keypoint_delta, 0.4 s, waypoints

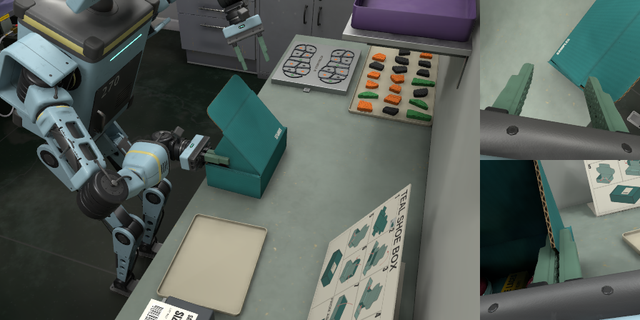R -65 837 979, 93 -3 -38, -38 1 -93, 2. L 26 647 1193, 34 83 -44, -94 33 -10, 58. Base. Camera 1751, -2 65 76, 100 3 0

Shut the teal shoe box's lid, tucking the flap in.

R500500500497501496501501504 L499478401431525590473541531
